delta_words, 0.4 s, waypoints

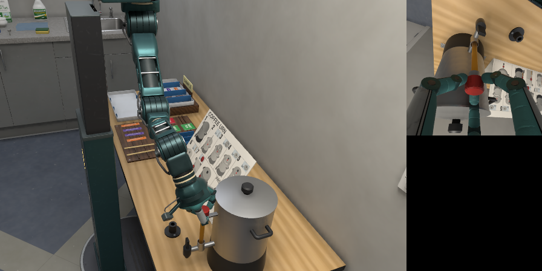R 46 715 738, 33 89 31, -27 -23 94, 29, tips 0 -22 151, 20 12 152, -20 12 152. Base. Camera 1734, 3 52 85, 100 -6 0

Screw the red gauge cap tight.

R away 2 cw 42 close 14t500505498i491495496m509495496 B500500500
